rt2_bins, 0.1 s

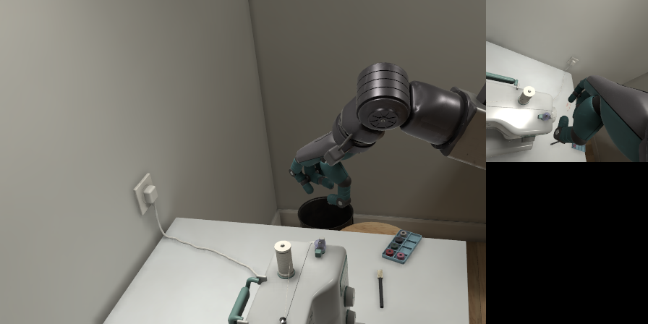R 567 -324 398, 0 0 -100, 27 -96 0, 15, tips 17 24 104, 17 71 105, 6 36 87, -8 31 78, -18 32 70. Camera 940 294 897, -32 -81 -49, -88 44 -14

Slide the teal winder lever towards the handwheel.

1 128 128 128 128 128 128 215 128 128 128 128 128 128 128 128 128 128 128 128 128 128 128
